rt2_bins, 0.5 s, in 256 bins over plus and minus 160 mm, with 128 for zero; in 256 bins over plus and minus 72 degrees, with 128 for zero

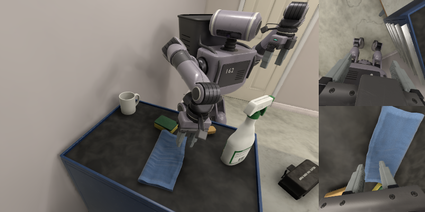R 454 -542 1041, -9 -13 -99, -30 -94 15, 36. L 340 -24 1224, 0 0 -100, 0 -100 0, 94. Camera 758 -800 1467, -73 36 -58, 42 91 3

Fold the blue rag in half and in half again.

0 79 140 126 131 123 196 183 128 128 128 128 128 128 0
